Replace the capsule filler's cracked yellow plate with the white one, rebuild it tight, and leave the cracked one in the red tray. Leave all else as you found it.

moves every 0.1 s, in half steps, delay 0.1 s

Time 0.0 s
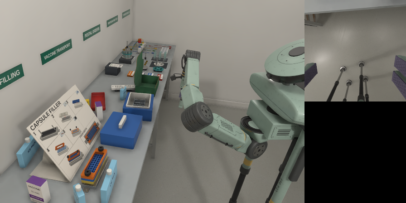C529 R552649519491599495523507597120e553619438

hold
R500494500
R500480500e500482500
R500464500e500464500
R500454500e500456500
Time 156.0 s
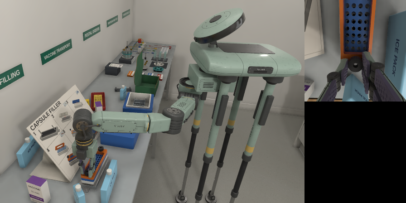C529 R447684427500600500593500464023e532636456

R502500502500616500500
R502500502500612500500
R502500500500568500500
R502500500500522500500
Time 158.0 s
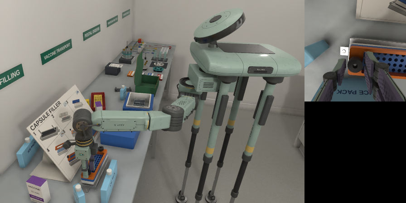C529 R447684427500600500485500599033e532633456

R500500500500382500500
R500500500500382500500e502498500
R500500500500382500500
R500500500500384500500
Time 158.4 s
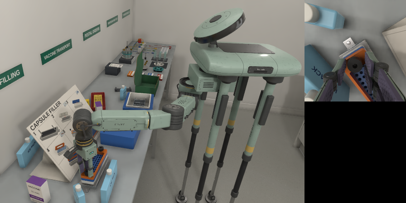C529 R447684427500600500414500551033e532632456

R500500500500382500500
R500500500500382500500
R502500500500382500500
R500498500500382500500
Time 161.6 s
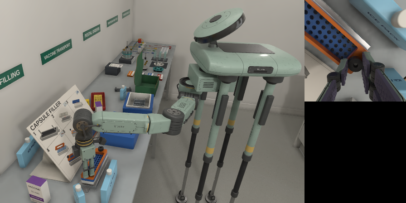C529 R447684427500600500545500411023e532637455

hold
hold
R502500500500450500510
R502500500500400500509
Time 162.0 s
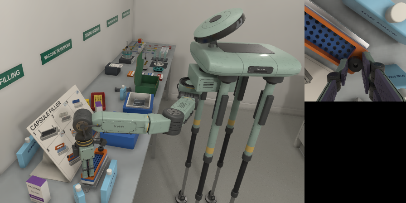C529 R447684427500600500556500417024e532637455

R502500500500380500500
R500500500500382500500
R498500500502380500500
R498500500502382500500
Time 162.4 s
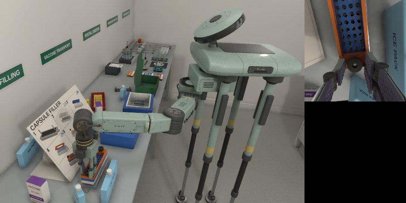C529 R447684427500600500600500493033e532636456

R500500500500384500500
R502500500500380500500
R502500500500382500500
R500500500500382500500
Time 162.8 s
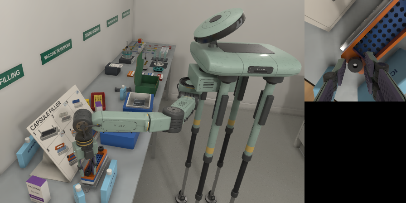C529 R447684427500600500568500573033e532634456

R500500500500382500500
R500500500500382500500
R500500500500380500500e500500500
R500500500500380500500
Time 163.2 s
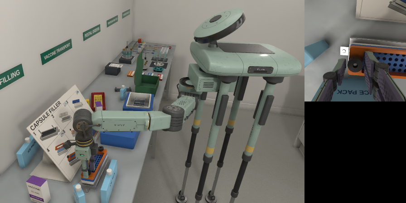C529 R447684427500600500485500599033e532633456

R500500500500384500500
R500500500500382500500
R500500500500380500500
R500500500500380500500
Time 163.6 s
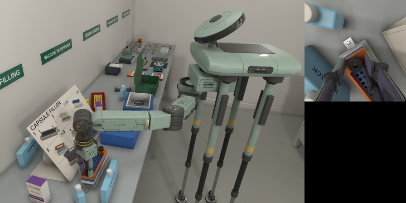C529 R447684427500600500413500550033e532632456

R500500500500384500500
R500500500500380500500
R500500500500380500500
R500500500500382500500
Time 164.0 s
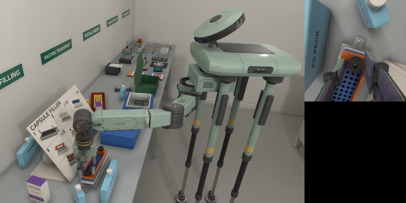C529 R447684427500600500407500464033e532630457

R500500500500382500500
R500500500500398500482
R500500500500480500500
R500500500500570500500
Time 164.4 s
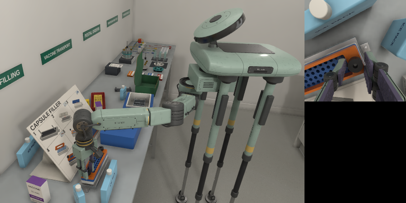C529 R447684427500600500441500419025e532628457

R500500500500610500500
R500500500500616500500
R500500500500618500500
R500500500500620500500
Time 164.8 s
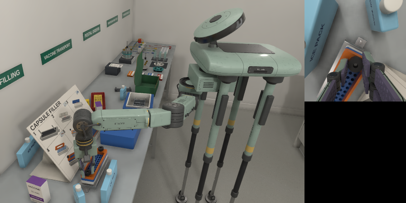C529 R447684428500600500400500492023e533630457

R500500500500618500500
R498500500500618500500
R498500500500616500500
R498500500500618500500
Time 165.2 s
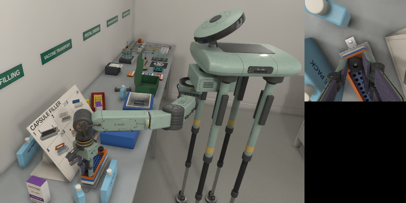C529 R447684427500600500431500572023e533632456

R498500500500620500500
R500500500500618500500
R500500500500620500500
R500500502500620500500
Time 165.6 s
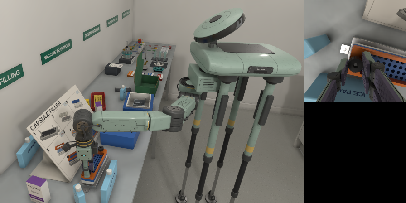C529 R447684427500600500513500599023e532634456

R500500502500620500500
R500500502500616500500
R500500502500618500500
R500500502500618500500
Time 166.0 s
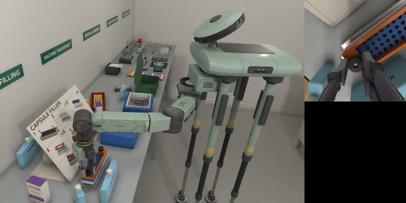C529 R447684427500600500586500551023e532635456

R500500502500618500500
R500500502500620500500
R500500502500620500500
R502500500500620500500
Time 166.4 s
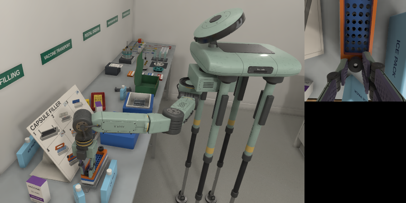C529 R447684428500600500594500466024e532636455

R500500500500620500500
R500500500500614500500
R500500500500570500500
R500500500500526500500
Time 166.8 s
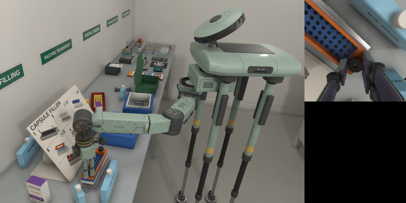C529 R447684428500600500546500411024e532637455

hold
hold
R500500500500452500510
R500500500500402500509
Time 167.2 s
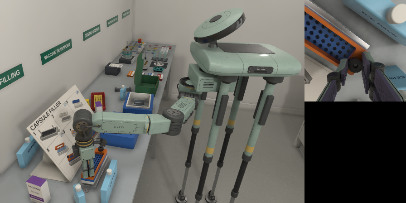C529 R447684428500600500556500417025e532637455

R500500500500382500500
R500500500500382500500
R500500498500382500500
R500500498500400500482
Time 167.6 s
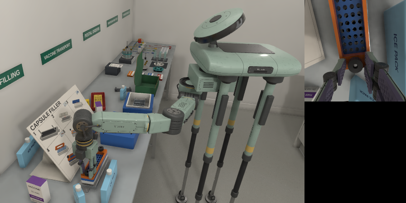C529 R447684427500600500600500492033e532636455

R500500500500482500500
R500500502500568500500
R500500500500610500500
R500500500500620500500
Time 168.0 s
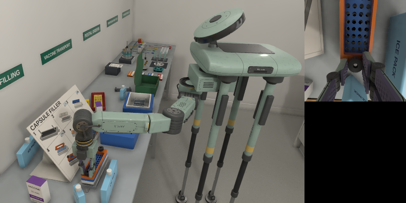C529 R447684427500600500594500465024e532636455

R500500500500620500500
R500500500500610500500
R500500500500570500500
R500500500500526500500
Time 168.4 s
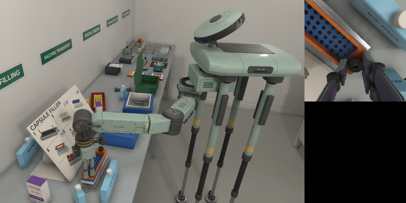C529 R447684428500600500547500411024e532637455

hold
hold
R500500500498502500521
hold
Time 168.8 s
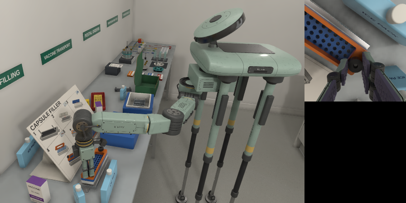C529 R447684428500600500545500410024e532637455

hold
hold
hold
hold
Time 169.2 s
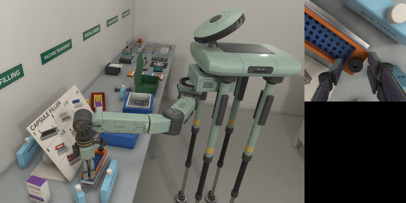C529 R447684428500600500544500410045e532637455

R500496500
R500474500500494500500
R500450500500482500500
R502438502500446502500
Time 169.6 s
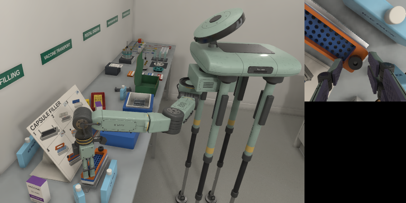C529 R447679428500600500550500413045e531634456

R504444504500412504500
R506450508500398506500
R509452514500394510500
R515458519501394518500
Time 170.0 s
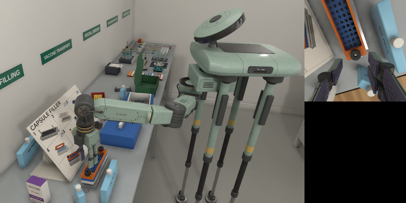C529 R448667430495600498595504469045e535627457

R519466523501396522540
R523472529505400528540e581490483
R526478535507402534540
R530480539512402538540
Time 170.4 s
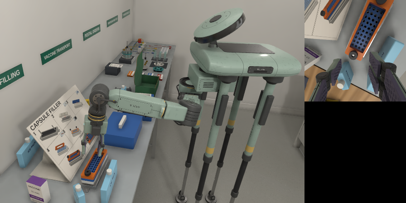C529 R453660436479597490587523543056e553624453

R532482541516406541540
R532484541522408545540
R532484541528410549540
R532484541532414549538
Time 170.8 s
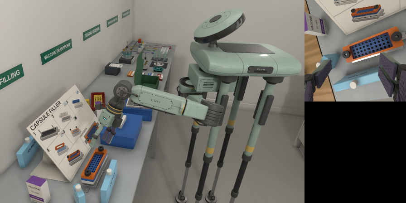C529 R460657445457588481528533590090e575623453

R530484541536418551500
R528484539538426550500e575520511
R527486533538436544500
R517492519525462527500
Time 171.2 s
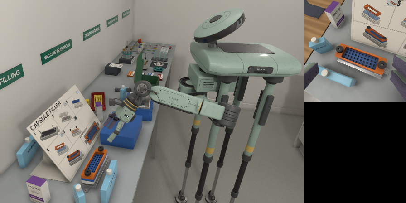C529 R467653453439575473466506594119e591626456

R504498508
hold
hold
R500500500500500500500
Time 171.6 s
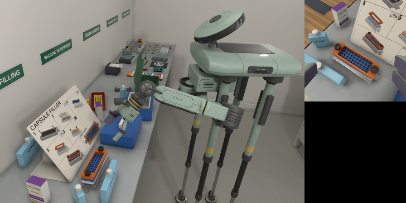C529 R467653454438573473460500592119e593627456

hold
hold
hold
hold
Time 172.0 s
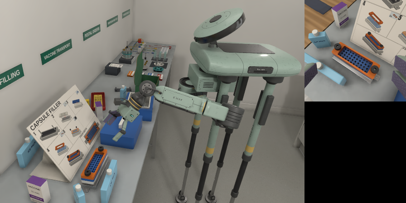C529 R467653454438573473460500592119e593627456

hold
hold
hold
hold
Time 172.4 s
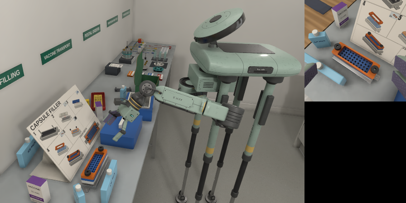C529 R467653454438573473460500592119e593627456

done
